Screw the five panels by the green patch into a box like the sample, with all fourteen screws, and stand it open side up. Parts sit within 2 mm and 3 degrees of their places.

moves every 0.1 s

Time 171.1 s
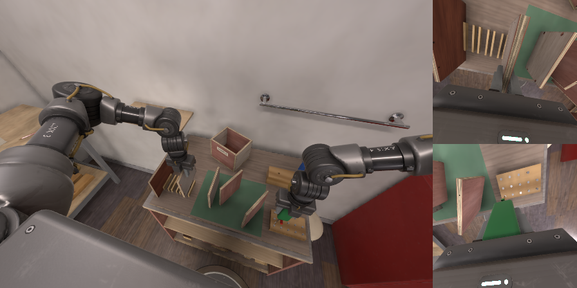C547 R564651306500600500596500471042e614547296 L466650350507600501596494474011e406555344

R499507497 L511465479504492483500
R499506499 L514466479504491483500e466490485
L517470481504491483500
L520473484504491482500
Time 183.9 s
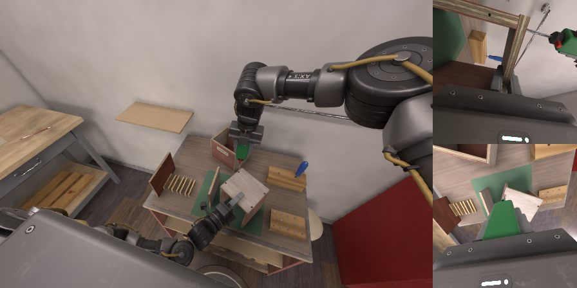C547 R525614353500600501596500472042e565525309 L527651327574499568499400499011e416637280

R501510501
R501511501
hold
hold
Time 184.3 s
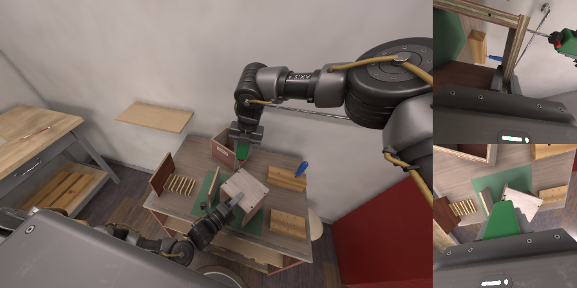C547 R525614353500600501596501472042e565525309 L527651327574499568499400499011e416637280

hold
R500510501
R500510501
R501511501
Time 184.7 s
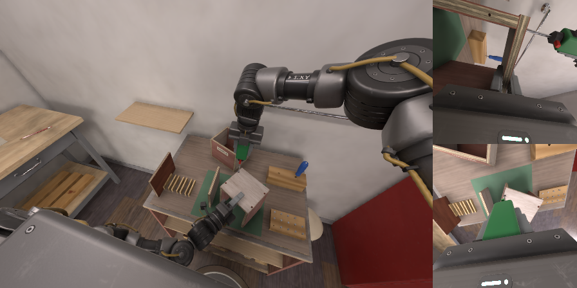C547 R525615353500600501596500472042e565525309 L527651327574499568499400499011e416637280

hold
hold
hold
R500511501
